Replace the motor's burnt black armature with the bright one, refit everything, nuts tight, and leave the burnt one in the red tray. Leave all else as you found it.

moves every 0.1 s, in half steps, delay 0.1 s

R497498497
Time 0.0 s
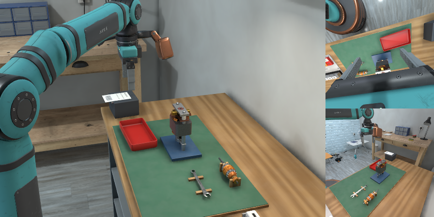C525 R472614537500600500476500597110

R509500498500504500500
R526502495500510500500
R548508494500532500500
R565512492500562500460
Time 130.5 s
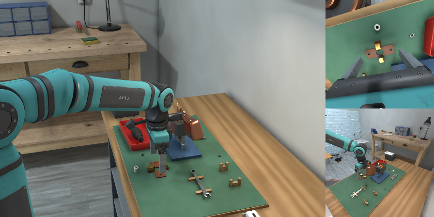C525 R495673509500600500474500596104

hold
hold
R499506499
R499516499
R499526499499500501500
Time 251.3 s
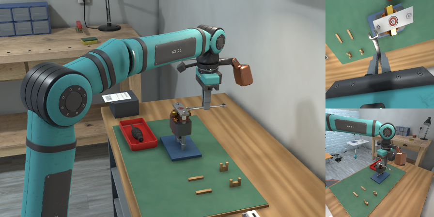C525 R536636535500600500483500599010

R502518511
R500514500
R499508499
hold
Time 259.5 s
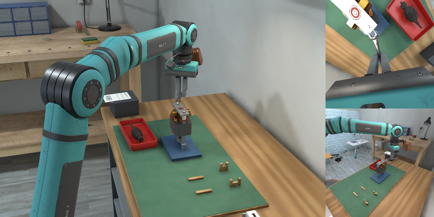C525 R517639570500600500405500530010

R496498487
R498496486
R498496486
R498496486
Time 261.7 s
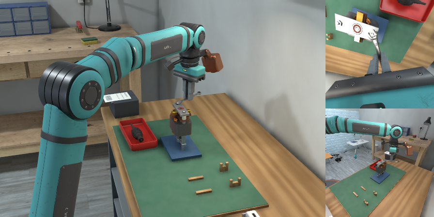C525 R524640562499600500431499573010

R515496475499548499500
R514496474499548499500
R511496474499548499500
R510496472499546499500
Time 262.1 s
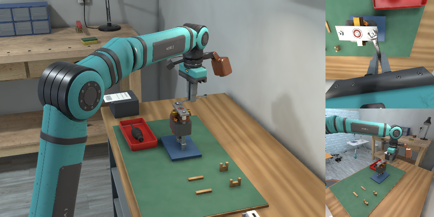C525 R526640559500600500455500589010

R507496472500546500500
R506496471500548500500
R504496469499548499500
R503496470497548500500
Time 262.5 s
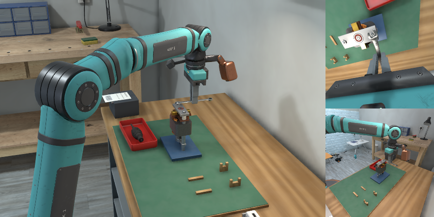C525 R528640555500600501481499598010

R500496470497546500500
R498498474497538500500
R498498477497530500500
R498498486497518500500
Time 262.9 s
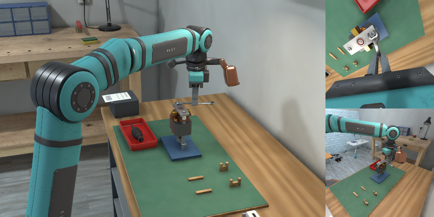C525 R528639551500600501507499600010

R498496489
hold
hold
R500496497499496501500
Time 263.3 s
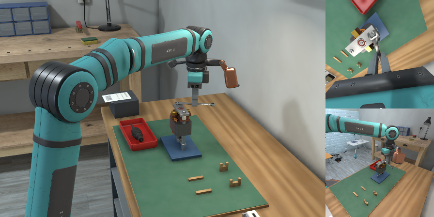C525 R528640550500600501514499599010

R499494501499488501500
R499478501
R500458497499490499500
R498438483500488500500
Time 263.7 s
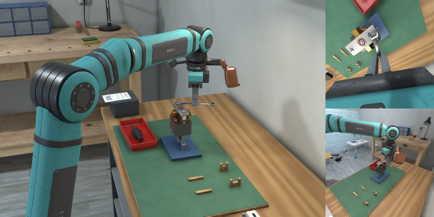C525 R528639550500600500510500599010

R497428467500482500500
R497436435501466499500
R497456405501448499500
R497484378500428500500
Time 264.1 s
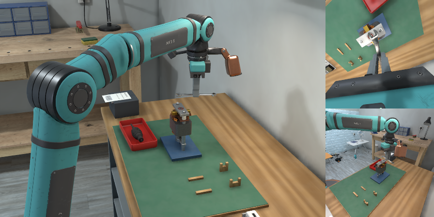C525 R528628545500600500499500600010

R496508368500416500500
R498528367500410500500
R496540368499408499500
R494552372499406499500
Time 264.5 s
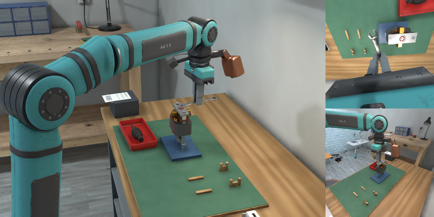C525 R528628523500600501453499588010

R497562378499406499500
R497576387500406500500
R498588397500406500500
R497602414500406500500
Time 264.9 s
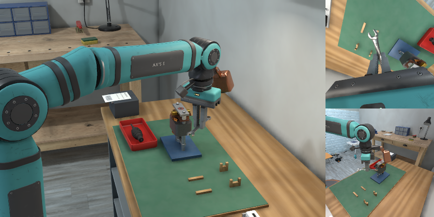C525 R528639502500600500412500548010

R497612432500408500500
R498622450499420499500
R497624467499436499500
R498608480500458500500
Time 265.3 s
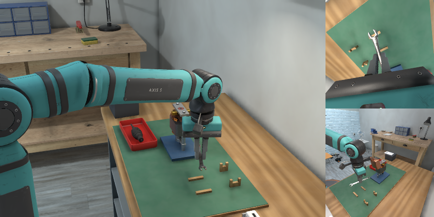C525 R528659489500600500400500494010

R498584491500476500500
R499556496
R499536499
R499516499
